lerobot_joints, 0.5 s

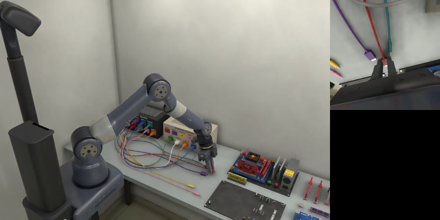R joints 36 63 70 -19 40 69, 495 -370 825, 0 -26 -97, 100 -1 0, 15. Torso joints 543. Base. Camera -652 -841 1825, 74 47 -48, 54 -84 -1
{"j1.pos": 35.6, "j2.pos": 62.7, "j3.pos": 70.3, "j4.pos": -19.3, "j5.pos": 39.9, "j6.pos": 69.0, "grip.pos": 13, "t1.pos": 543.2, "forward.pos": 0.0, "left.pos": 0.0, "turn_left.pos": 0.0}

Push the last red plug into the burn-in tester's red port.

{"j1.pos": 34.0, "j2.pos": 51.4, "j3.pos": 77.9, "j4.pos": -14.1, "j5.pos": 39.4, "j6.pos": 46.5, "grip.pos": 0, "t1.pos": 543.3, "forward.pos": -0.1, "left.pos": 0.0, "turn_left.pos": 0.0}
